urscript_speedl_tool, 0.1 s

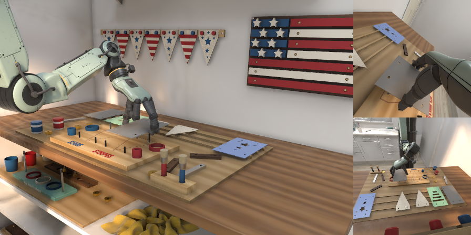R -119 287 1023, 1 100 1, 78 0 -63, 115, tips 20 -12 148, 30 124 150, 8 124 150, -14 49 72. Base. Camera 380, 0 24 97, 100 -2 0

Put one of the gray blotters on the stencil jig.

speedl(in_tool([-0.101, -0.064, 0.062, 0.01, 0.03, -0.01]), a=5)
rq_move(29)
set_thumb([0.000, 0.000, 0.000])
set_index([0.000, 0.000, 0.000])
set_middle([0.000, 0.000, 0.000])
set_ring([0.000, 0.000, 0.000])
set_base([0.000, 0.000, 0.00])
